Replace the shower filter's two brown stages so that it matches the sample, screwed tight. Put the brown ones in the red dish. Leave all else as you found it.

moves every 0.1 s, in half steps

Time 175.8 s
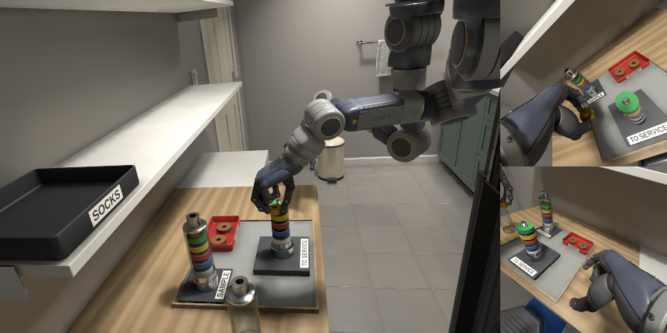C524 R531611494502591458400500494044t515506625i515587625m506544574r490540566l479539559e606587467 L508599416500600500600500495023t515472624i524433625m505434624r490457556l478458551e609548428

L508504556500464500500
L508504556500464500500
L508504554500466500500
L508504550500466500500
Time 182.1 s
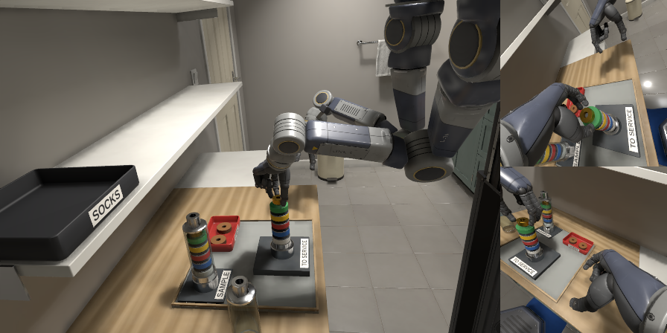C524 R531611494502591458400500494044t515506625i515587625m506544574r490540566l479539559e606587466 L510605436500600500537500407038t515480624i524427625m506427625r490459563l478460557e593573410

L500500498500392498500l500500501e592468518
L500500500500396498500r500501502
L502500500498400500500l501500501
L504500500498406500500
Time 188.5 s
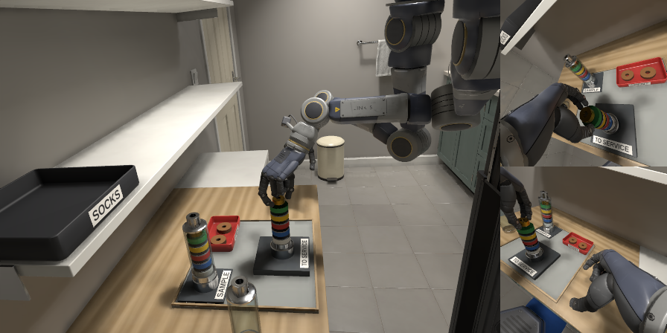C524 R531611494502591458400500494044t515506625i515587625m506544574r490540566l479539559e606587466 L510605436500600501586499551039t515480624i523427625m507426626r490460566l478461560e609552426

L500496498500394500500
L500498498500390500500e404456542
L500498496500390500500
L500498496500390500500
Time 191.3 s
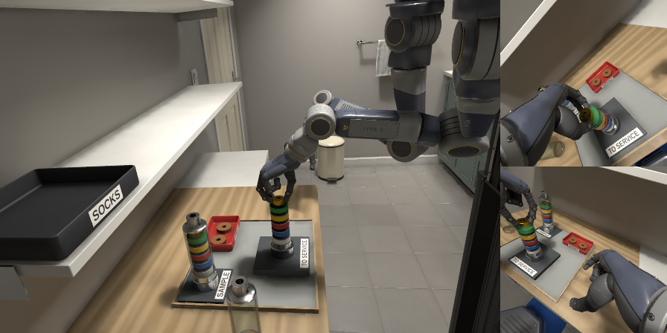C524 R531611494502591458400500494044t515506625i515587625m506544574r490540566l479539559e606587467 L510605436500600500593500464024t516472624i524435625m506433625r490458556l478458551e609566414

L498500496502604502500
L498500496502608500500e408534478
L498500496502608500500
L498500496502608500500e394496510
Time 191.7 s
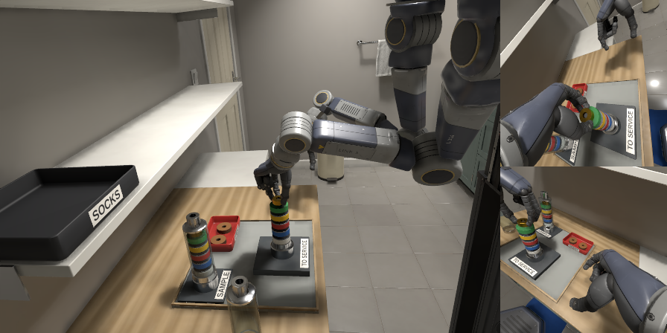C524 R531611494502591458400500494044t515506625i515587625m506544574r490540566l479539559e606587467 L510605436500600499539499408024t516473624i524435625m506434625r490457556l478458551e590575408

L498500496502610500500t499477492i498512496m500509496
L498498496502602498500t499482494i499509497m500507497
L498498496502562498500t500494498i500503499m500502499
Lt500501500i500499500m500499500
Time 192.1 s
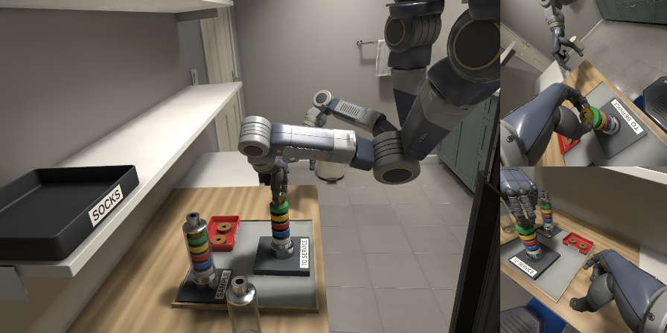C524 R531611494502591458400500494044t515506625i515587625m506544574r490540566l479539559e606587467 L510605436500600500471500404024t516473624i524434625m506433625r490457556l478458551e572572409

L500498498502502500500t500502500i499498500m500498500
Lt499503500i499497500m500497500
Lt499504500i500496500m500496500
Lt499506500i500494500m500495500r500501504l500501504
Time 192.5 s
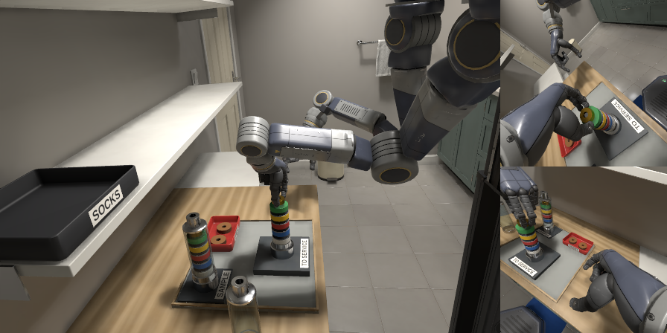C524 R531611494502591458400500494044t515506625i515587625m506544574r490540566l479539559e606587466 L510605436499600500470500405031t516476624i524431625m506430625r490457556l478458551e571572409

L502500498500498498500t499504500m500497500r500501503l500501503
L502500498500466498500r500502507l501502506e528502506
L502498498500422500500r500501504l500500503
L504498498500398500500l500500503e596520490
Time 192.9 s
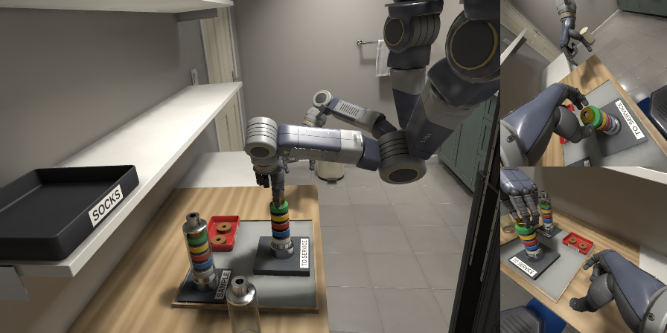C524 R531611494502591458400500494044t515506625i515587625m506544574r490540566l479539559e606587466 L510605436500600500499500400039t515480624i524426626m506427625r490459562l479460556e579573409

L504498498500392500500r500500502l500500502e602512488
L504498498500392500500e600500492
L502500498500390500500r500500502
L500500498500394500500r500500502l500500501e586464526
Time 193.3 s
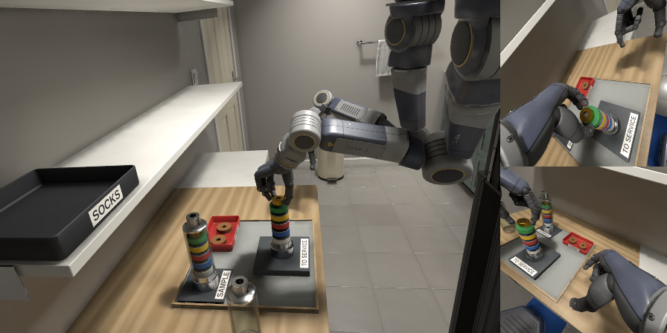C524 R531611494502591458400500494044t515506625i515587625m506544574r490540566l479539559e606587466 L510605436500600500573500432039t515480624i524426626m506427625r490459564l478460558e601574407

L500500500500398500500
L502500500500402500500
L504500500498406500500l501501501
L504498502498410498500
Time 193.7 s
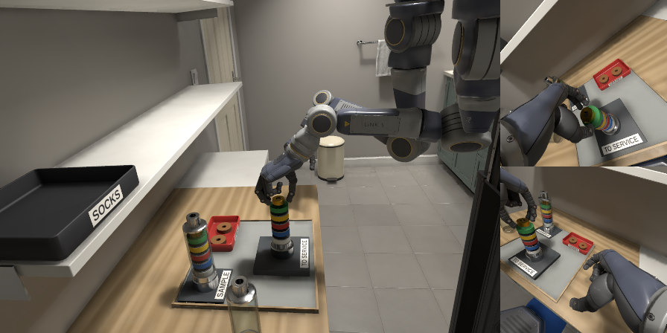C524 R531611494502591458400500494044t515506625i515587625m506544574r490540566l479539559e606587467 L510605436500600501600500501039t515480624i524426626m506427625r490459565l478460559e612560418

L500498502500408498500
L498498500500404500500
L498498498498400500500
L500496498498394500500
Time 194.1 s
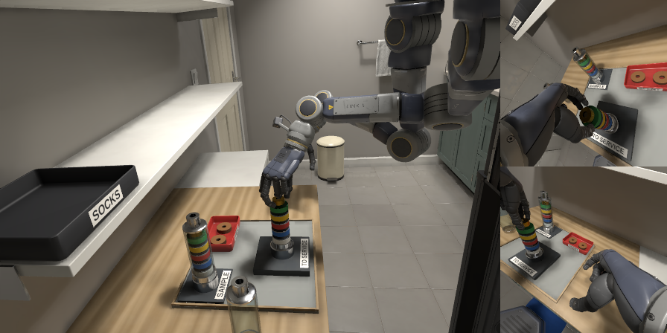C524 R531611494502591458400500494044t515506625i515587625m506544574r490540566l479539559e606587467 L510606436501600501574499567039t515480624i524426626m506427625r490459566l479461560e605552428

L500496496500390500500e406456542
L500498496500390500500
L500498498500392500500e386450522
L500498496502392500500
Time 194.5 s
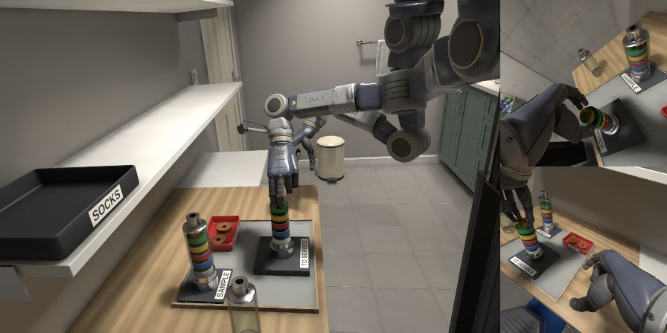C524 R531611494502591458400500494044t515506625i515587625m506544574r490540566l479539559e606587466 L510605436500600500500500600039t515480624i524426626m506427625r490459566l479461560e582542435

L500498496502390500500
L502500496502394500500t500498500i500503500m500502500e396464488
L502500498502428498500t500490500i500511500m500510500
Lt500493499i500504499m500503499
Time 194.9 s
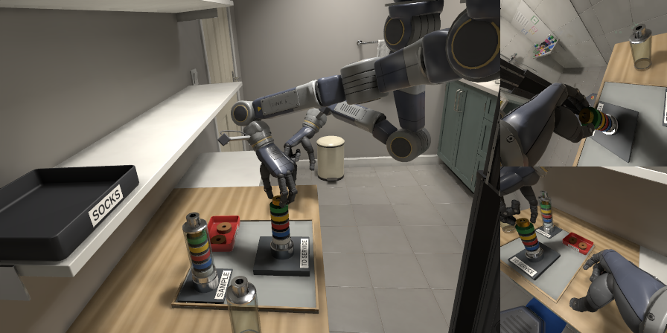C524 R531611494502591458400500494044t515506625i515587625m506544574r490540566l479539559e606587466 L510605436500600500434500575033t515478624i524430626m506430625r490459566l479461560e562534433

Lt499500500i500502500m500501500
Lt500498499i500503499m500503499
L504498498t501481495i499512498m500511497r500500498l500500498
L502498496500504502500t503467488i498518495m500517494r500500497
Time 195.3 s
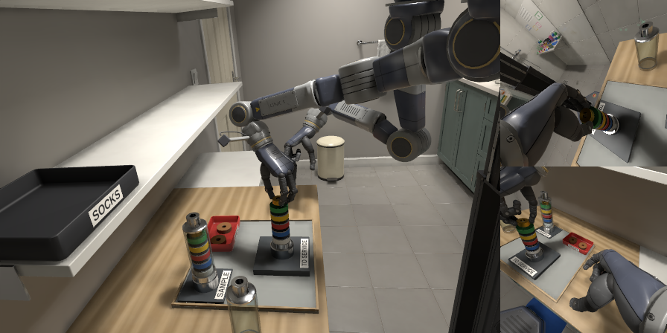C524 R531611494502591458400500494044t515506625i515587625m506544574r490540566l479539559e606587466 L510605436500600501433500574025t515474624i524434625m506433625r490459565l479461559e562534433

L502500496500538502500t504462484i497520493m499518492l501500497
L502500498500582500500r500500497e570524512
L502500498500604500500t505463483m499518492r500500497l501499497
L504500498500608502500t505464484m501517493e610542500
